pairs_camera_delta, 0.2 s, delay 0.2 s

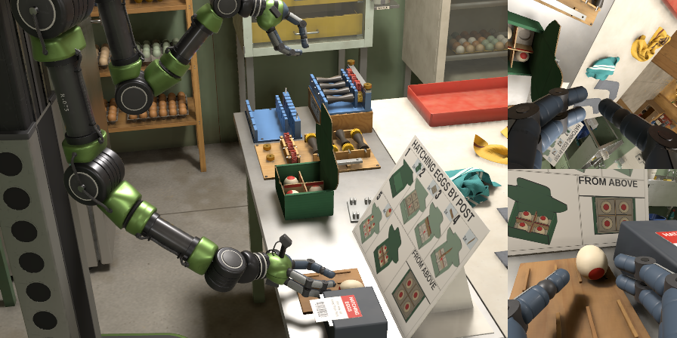R 164 249 1607, 97 25 -4, -13 33 -93, 46, tips 0 -32 146, 12 30 146, -12 31 146. L 122 -324 1918, 66 71 25, 70 -70 15, 11, tips 0 15 145, 12 -14 147, -12 -14 147. Base. Camera 1051, -4 -87 -48

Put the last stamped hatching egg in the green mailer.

R: position x=+38 y=+17 z=+4 rotation rx=+0.2 ry=-0.2 rz=+0.4 grip=-1 thumb thumb_x=+0 thumb_y=+0 thumb_z=-1 index index_x=+0 index_y=-1 index_z=+0 middle middle_x=+0 middle_y=+0 middle_z=+0 | L: position x=+0 y=+0 z=+0 grip=+1 thumb thumb_x=+0 thumb_y=-1 thumb_z=+0 index index_x=+0 index_y=+1 index_z=+0 middle middle_x=+0 middle_y=+1 middle_z=+0
